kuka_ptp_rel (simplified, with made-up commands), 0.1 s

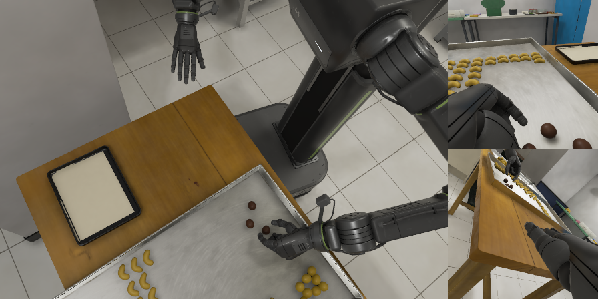R joints 44 72 -77 127 78 -26 -24, 364 -143 816, 8 21 -97, 35 91 23, 25, tips 47 87 63, 22 121 81, 4 128 85, -15 122 82, -34 103 72. L joints -60 55 36 122 78 -28 30, 351 372 826, 20 -59 -79, -94 -34 2, 20, tips 13 -16 104, 12 -62 105, 6 -37 62, -8 -34 55, -18 -33 50. Torso joints 683. Base. Camera 581 437 1610, -24 -34 -91, -92 37 11

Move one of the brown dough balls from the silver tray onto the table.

R: PTP_REL {A1 0.02, A2 0.03, A3 0.02, A4 0.05, A5 -0.01, A6 -0.02, A7 0.04}
R: GRIP(25.2)
L: PTP_REL {A1 1.91, A2 -1.49, A3 -1.30, A4 -0.70, A5 -0.19, A6 -1.01, A7 -1.51}
L: GRIP(16.9)
L: SET_thumb({thumb_x 0.0, thumb_y 4.1, thumb_z 1.0})
L: SET_index({index_x -0.5, index_y -3.7, index_z 1.0})
L: SET_middle({middle_x 0.0, middle_y 0.0, middle_z 0.9})
L: SET_ring({ring_x 0.0, ring_y -0.7, ring_z 1.0})
